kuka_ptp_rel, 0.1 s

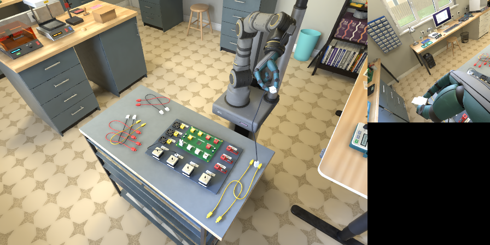R joints -51 -11 -4 82 148 -64 -55, 415 258 1312, 50 72 -48, 66 -68 -32, 6, tips 13 27 104, 13 53 105, 6 37 53. Torso joints 511. Base. Camera 1006 405 1758, -51 -45 -73, -62 78 -5

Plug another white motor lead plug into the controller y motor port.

GRIP(0.0)
